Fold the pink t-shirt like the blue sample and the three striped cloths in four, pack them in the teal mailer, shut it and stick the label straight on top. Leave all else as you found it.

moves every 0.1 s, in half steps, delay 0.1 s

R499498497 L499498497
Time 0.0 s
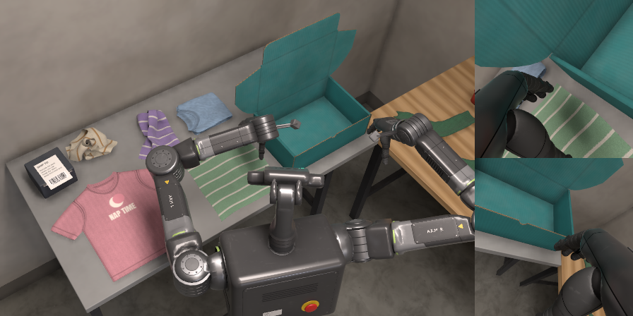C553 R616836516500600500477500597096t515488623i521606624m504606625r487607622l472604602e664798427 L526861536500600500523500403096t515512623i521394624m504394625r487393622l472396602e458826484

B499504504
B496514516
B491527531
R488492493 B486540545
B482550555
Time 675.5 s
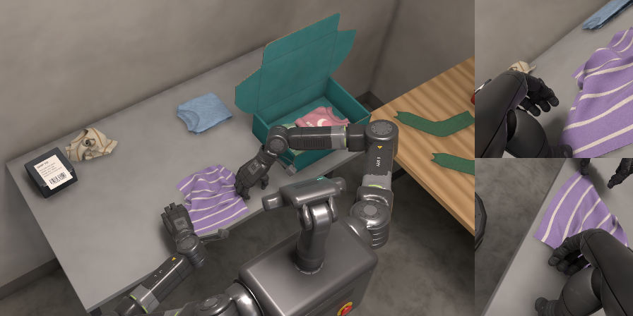C553 R525886505512599507415514450046t515516624i521577625m504577626r487578622l473580609e613818506 L467881473490591540536541416055t513490624i521421625m504421625r487420621l472418609e431850371

L487458512493518501500t502496500
L486468523493524501500
Ri501502500 L486476535493530501500t501498500
L485482548493534501500
L485486559492536503500
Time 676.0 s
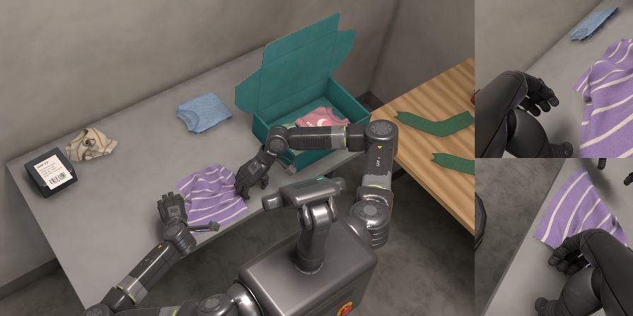C553 R525886505512599507415514450046t515516624i521577625m504577626r487578622l473580609e613818506 L465875478496593536519536409051t515486624i521421625m504421625r487420621l472418609e426839374

Ri500501500 L487488568494538504500e486448550
L489490573495536502500e491446559
L494492573497534503500e497446566
L500494569497532501500e503450566
L506500569496530500500e511454574
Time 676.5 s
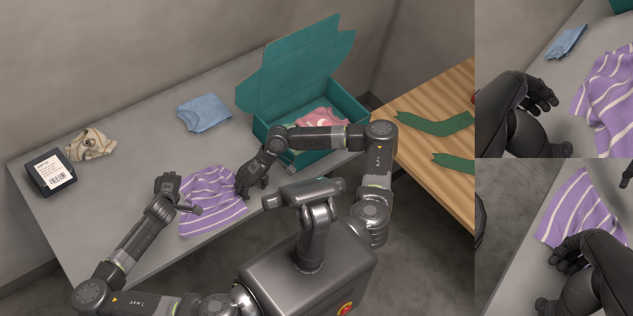C553 R525886505512599507415514450046t515516624i521578625m504577626r487578622l473580609e613818506 L462873495503595531490532406050t515486624i521421625m504421625r487420621l472418609e424827388

L515508573496528500500
Ri499500500 L525518575497526501500
L530526570497524501500
L528532559497518501500
Ri500499500 L522534537499510502500
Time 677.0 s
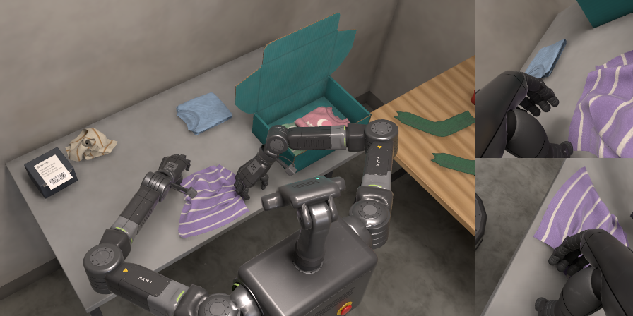C553 R525886505512599507415514450046t515516624i520578625m504577626r487578622l473580609e613818506 L468878515510596526468528409050t515486624i521421625m504421625r487420621l472418609e432822408

L513534516
Ri501499500 L506530502
L503522499500500500500
L501516498
L500508500
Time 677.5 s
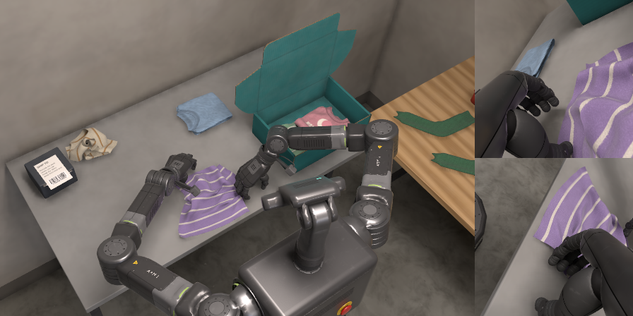C553 R525886505512599507415514450046t515516624i521577625m504577626r487578622l473580609e613818506 L470885517510596526466527410050t515486624i521421625m504421625r487420621l472418609e436827411

R501498498 L496502498
L492502499
L484502502
L478502506
L471502508503498499500
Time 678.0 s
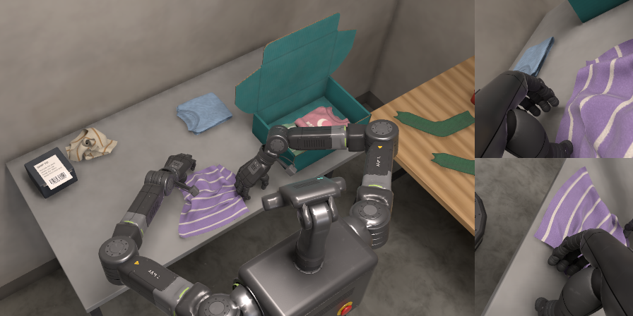C553 R525886505512599507415514450046t515516624i521577625m504577626r487578622l473580609e613818506 L468885518510596526466527410049t516485624i521421625m504421625r487420621l472418609e436828411

L466502510503496499500
Ri499500501 L463502511t499502500
Ri499500500 L461502512500496500500t499503501
L460502514
L460502514502496501500
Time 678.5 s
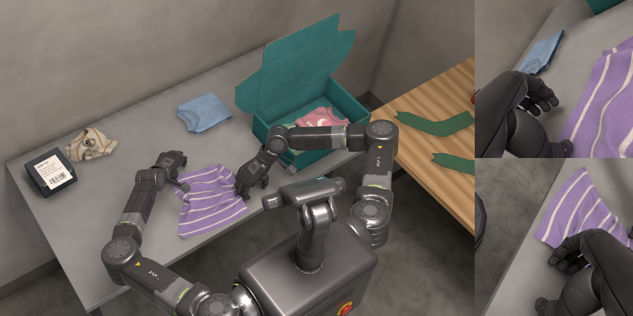C553 R525886505512599507415514450046t515516624i521577626m504577626r487578622l473580609e613818506 L460885521509596527469528409049t516484624i521421625m504421625r487420621l472418609e438830412

L461502512t498503500
L461504512502496501500
Ri501501500 L462504513
L466504510500496500500t498503500
L471504508
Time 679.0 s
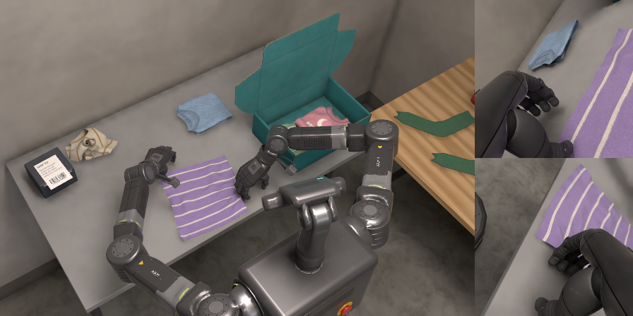C553 R525886505512599507415514450046t515516624i521577625m504577626r487578622l473580609e613818506 L451885526508596527471529409050t515485625i521421625m504421625r487420621l472418609e442832415

L477504504
L484502502
L490502498
Lt499504500
hold
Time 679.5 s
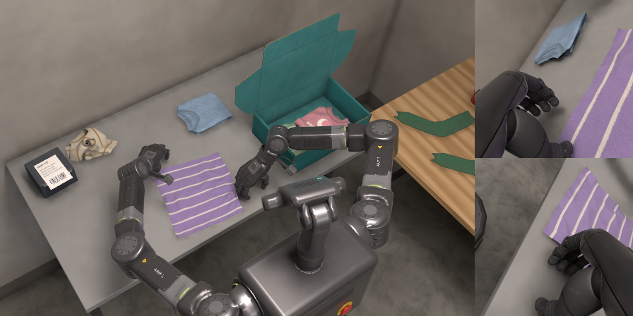C553 R525886505512599507415514450046t515516624i521577625m504577626r487578622l473580609e613818506 L447885527508596527472529408050t515486625i521421625m504421625r487420621l472418609e443832417

hold
R499492497500502500500t500498500i499502501m500502500r500502500l500502500 L500496496500498500500
R498484499499506502500i499503501 L500486494e489486495
R497468501498512504500i500502500 L499468491498496499500
R497458503498518506500i500500499 L500454489496494500500t500499500
R496460505498526506500 L502458486495492502500t501497500
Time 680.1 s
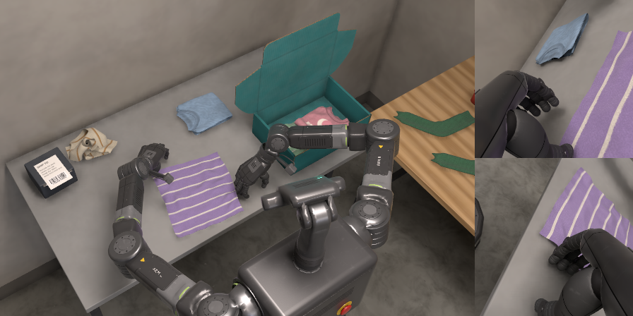C553 R525882506511599505411512456050t515514624i521580626m504579626r487580622l473581609e615816505 L447881526507596526474527407053t514489625i521421625m504421625r487420621l472418609e440828415

R493472508498532506500 L505474483493490501500
R488480508498536506500 L505486478493488501500
R484486508500538506500 L506490474493488501500
R478488506500538506500 L505492467493486501500
R477490504500538506500e495492502 L507494466493486501500e480462481
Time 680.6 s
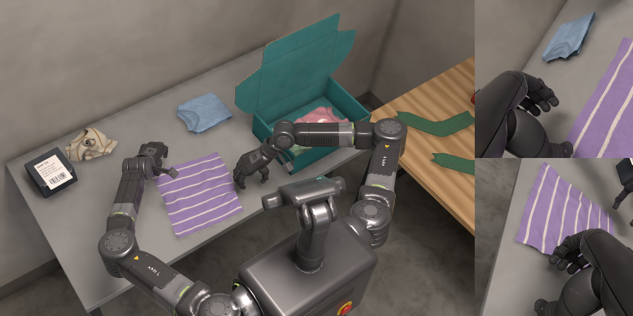C553 R522877508507600501402507481050t515514624i521579625m504579626r487580622l473581609e618815505 L448877522504598522482522404050t515486625i521421625m504421625r487420621l472418609e434820412

R473490502500540504500 L508494464494484500500
R471490501500540504500 L509494463494484500500
R471492501500542504500 L510494461494484500500
R471492501500540504500 L511496463494484500500
R471494503501542503500 L513496462494484500500
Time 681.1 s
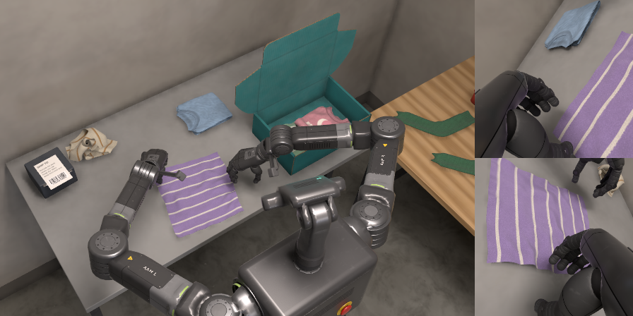C553 R515875509503600499402503518050t515514624i521579625m504579626r487580622l473581609e615814506 L450876513501599516496516401050t515486625i521421625m504421625r487420621l472418609e430813407

R469494502501542503500 L513496462492484499500
R471496501501542503500 L513496464492484499500
R472496499501540503500 L513498464492484499500
R475498503503540503500 L514498465494484500500e495492491
R477498504503540503500 L515498467494486500500
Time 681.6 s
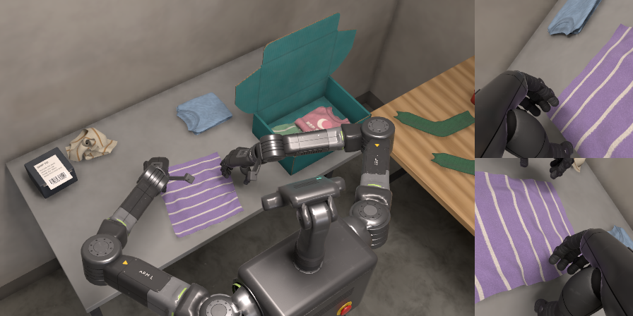C553 R508875510500600500414501551050t515514624i521579625m504579626r487580622l473581609e607818507 L453876504499599510510510401050t515486625i521421625m504421625r487420621l472418609e428812403

R479502504502542501500 L517502470494486500500
R480508502502542501500e453512504 L517508470492486499500
R480514502502540501500 L516512472492486499500
R481518503502536501500 L515514474492486499500
R486518503500532500500 L516514476494488500500
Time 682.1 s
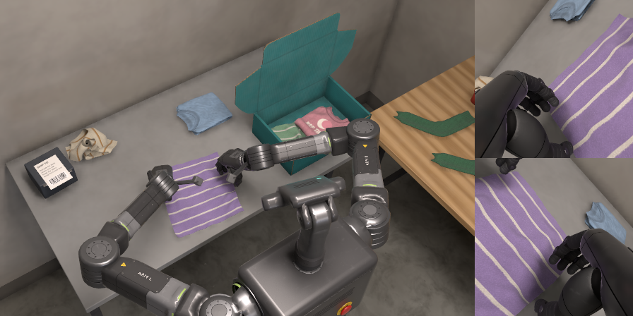C553 R503877512499600501433499575050t515514624i521579625m504579626r487580622l473581609e597821508 L456878497499600505521505402050t515486625i521421625m504421625r487420621l472418609e427812402

R488514502500526500500 L514510482494492498500
R493510501500518500500 L510506487496494498500
R496506500500512500500 L506504491
hold
L502500496
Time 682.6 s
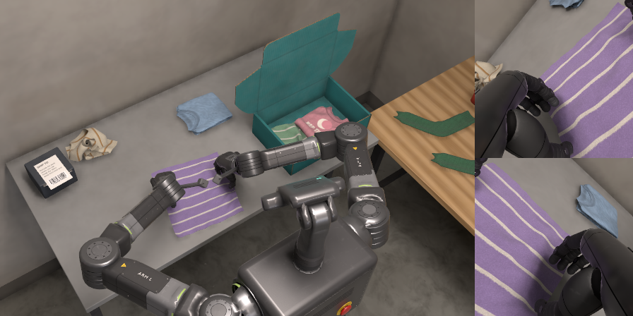C553 R501880512499600501447499585050t515514624i521579625m504579626r487580622l473581609e592824508 L458880494500600502527502404050t515486625i521421625m504421625r487420621l472418609e427814402

hold
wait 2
R501502498 L500502500
R501506498 L500508500
R498516499 L502516501500502500500
R498522499 L502522501
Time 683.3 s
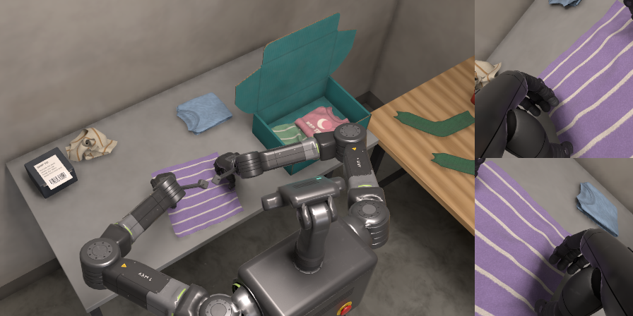C553 R501883513500600500448499585050t515514624i521579625m504579626r487580622l473581609e592825507 L459883494500600501526501403050t515486625i521421625m504421625r487420621l472418609e428815402

R498528499502498501500 L501526503500502500500
R498526499 L501526503500502500500
R498520499 L501520503e505506509
R498512499 L502512501
hold
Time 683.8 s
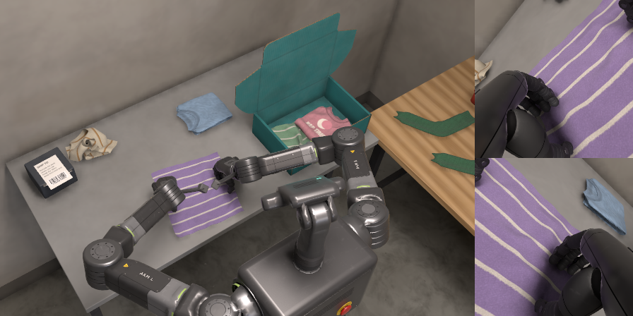C553 R500887513499600501447499585050t515514624i521579625m504579626r487580622l473581609e591828507 L459887495500600501525501403051t515486625i521421625m504421625r487420621l472418609e429817403

L501504498
hold
Lt501499500
R501504498t501501500
Rt501505500i500495500m500495500r500495500l500494500 Lt501495500i500505500m500505500r500505500l500505500
hold
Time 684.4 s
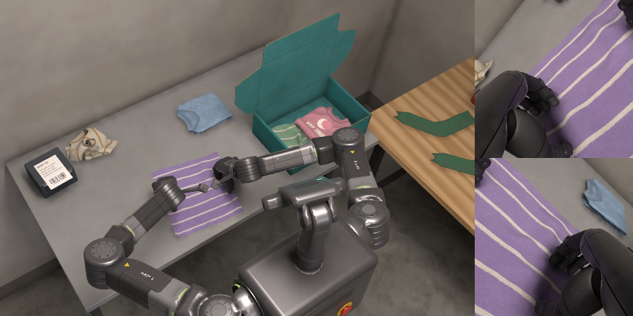C553 R500887513499600501447499585047t514515624i521577625m504576625r487577622l473578609e591828507 L459888495500600501525501403048t514486624i521423625m504423625r487423621l472421609e429817404

Ri500495500m500495500r500495500l500495500 Li500505500m500505500r500505500l500505500
Rt500505500i500496500m500495500r500495500l500495500 Lt501495500i500505500m500505500r500505500l500505500
Ri500496500m500495500r500495500l500495500 Li500505500m500505500r500505500l500505500
Rt500505500i500496500m500495500r500495500l500495500 Lt500495500i500505500m500505500r500505500l500505500
Rt501505500i500496500m500495500r500495500l500495500 Lt500495500i500505500m500505500r500504500l500505500
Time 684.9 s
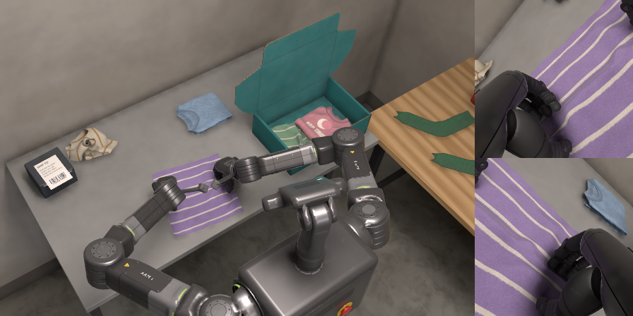C553 R500887513499600501447499585036t514518624i521570625m504569625r487570622l473570609e591828507 L459888495500600501525501403036t514482625i521431625m504431625r487431621l472429609e429817404

Rt501505500i500496500m500495500r500494500l500495500 Lt500495500i500505500m500505500r500504500l500505500
Rt501505500i500496500m500495500r500494500l500495500 Lt501494500i500505500m500505500r500504500l500505500
Rt500505500i500496500m500495500r500494500l500495500 Lt501494500i500505500m500505500r500504500l500505500
Rt500505500i500496500m500495500r500494500l500495500 Lt501493500i500505500m500505500r500504500l500505500
Rt500506500i500496500m500494500r500494500l500495500 Lt501493500i500505500m500505500r500504500l501506500
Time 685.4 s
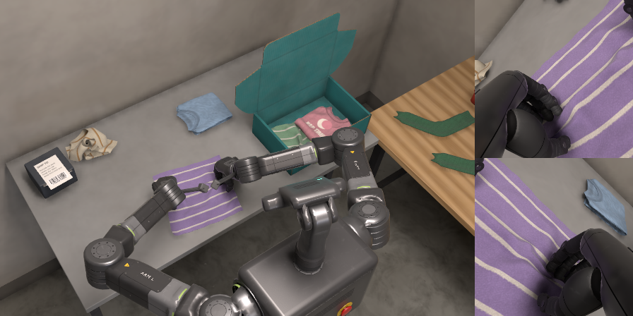C553 R500887513499600501447499585024t514523624i521564625m504561626r487560622l473562609e591828507 L459887495500600501525501403022t515476625i521439625m504439625r487437621l472437609e429817404

Rt501506500i500496500m500494500r500494500l500495500 Lt500493500i500505500m500505500r500504500l501506500
Rt501506500i500496500m500494500r500494500l500495500 Lt500493500i500505500m500505500r500505500l500505500
Rt501506500i500496500m500494500r500494500l500495500 Lt500493500i500506500m500505500r500505500l500505500
Rt500506500i500496500m500494500r501494500l500495500 Lt501492500i500506500m500505500r500505500l500505500
Rt500506500i500496500m500494500r501494500l500495500 Lt501492500i500506500m500505500r500505500l500506500
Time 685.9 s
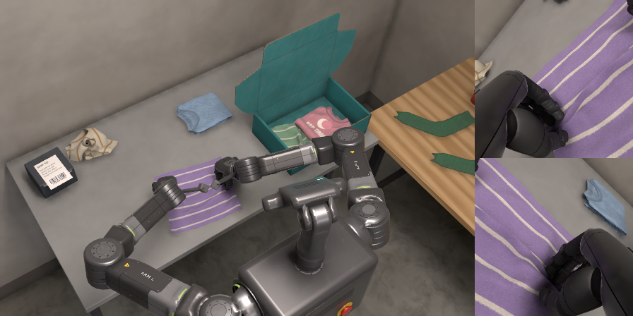C553 R500887513499600501447499585008t515531625i521558625m504551626r488551622l472554609e591828507 L459887495500600501525501403006t514468625i521447626m504447626r487444621l472446609e429817404

Rt500506500i500495500m500494500l500495500 Lt501491499i500506499m500505500r500505500l500506500
Rt500506500i500495500l500495500 Lt500491499i500506499m500506500r500505500
Rt500507499i500495500 Lt500491499r500505500
Rt500506499i500495499 L501506498t501486496i500506498m500504498r500505500
Rt500503499i500494499 Lt503468486i498516493m501509495
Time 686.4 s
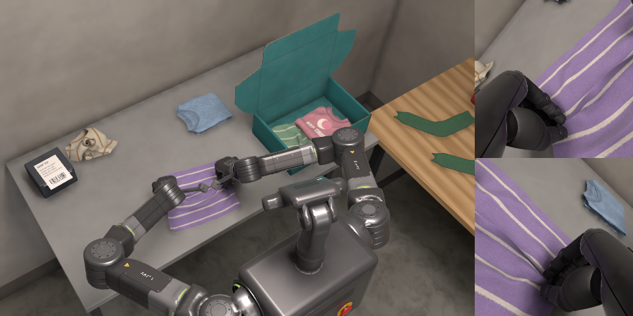C553 R500887513499600501447498585001t515534625i521553626m504548626r488547622l472549609e591828507 L459887495500600501525501403000t515465626i521450626m504450627r487451622l472451609e429817404

Rt500506499i500497499m500498499 Lt506454474i497525487m501513492
Rt502523492i499490496m501494496 Lt507450469i495527485m501515491
Rt505539481i498481490m501489493
Rt507549471i498477487m502485491
Lm500515491
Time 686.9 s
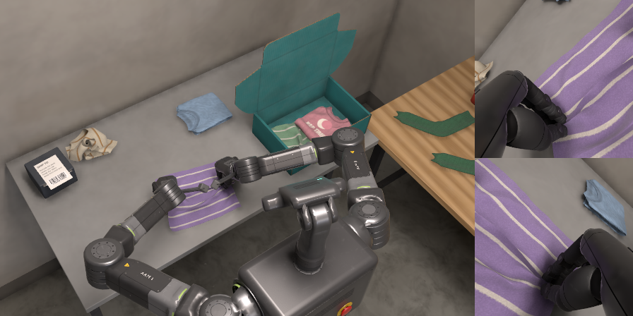C553 R500887513499600501447498585000t515537625i521550625m505549626r488547622l472548609e591828507 L459887495500600502525502403000t516464625i522450626m505450626r487453622l472451609e429817404

R501506498
R501506498 Lm501516491
L501506498
hold
R501506498
